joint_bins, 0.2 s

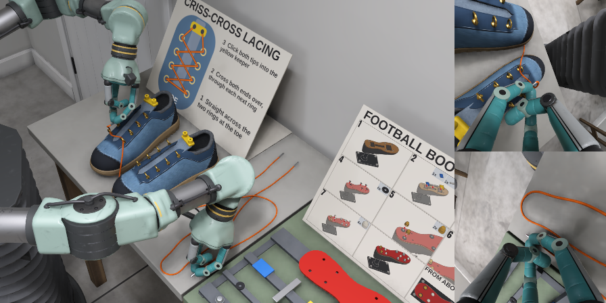R joints 94 23 -105 47 -131 137 126, 568 -300 14, -38 -18 -91, 82 38 -42, 8, tips 0 24 113, 6 2 145, -5 3 145. L joints 99 38 -90 93 -85 102 -120, 459 108 117, -30 -41 -86, -73 -48 48, 9, tips 0 -28 102, 4 -1 145, -5 -1 145. Torso joints 202. Base. Camera 461 -954 1000, 18 69 -70, 97 -26 0

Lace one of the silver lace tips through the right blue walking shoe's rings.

128 128 128 128 128 128 128 0 128 128 128 127 128 128 128 128 128 128 128 128 128 128 128 128 35 128 128 128 128 128 128 128 128 128 128 128 128 128
